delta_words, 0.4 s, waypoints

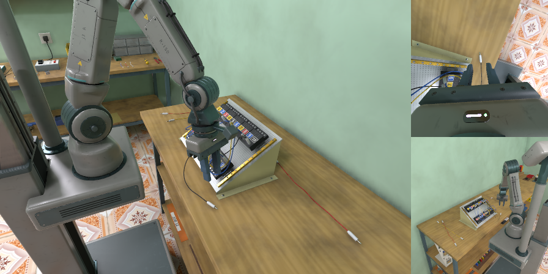R 24 435 486, 14 98 -14, -68 -1 -73, 31. Base. Camera 564, 1 55 84, 100 -1 0

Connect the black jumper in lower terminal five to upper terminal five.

R down 83 near 4 tipnear 8 cw 28 tipright 6
